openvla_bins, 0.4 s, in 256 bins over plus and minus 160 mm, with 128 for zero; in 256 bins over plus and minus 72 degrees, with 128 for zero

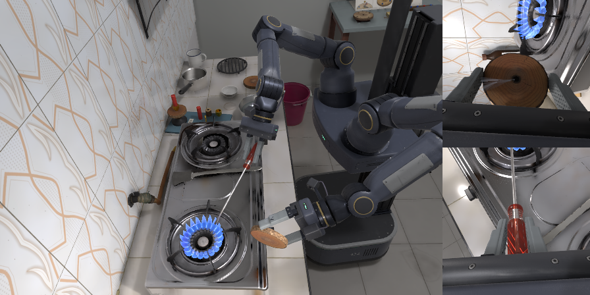R 94 32 998, -25 95 17, -85 -30 44, 25. L 125 216 781, -88 42 21, 45 63 63, 92. Base. Camera 932, -11 -72 -69

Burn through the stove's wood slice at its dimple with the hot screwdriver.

178 103 101 125 124 126 0 128 128 128 128 128 128 190 128 128 128
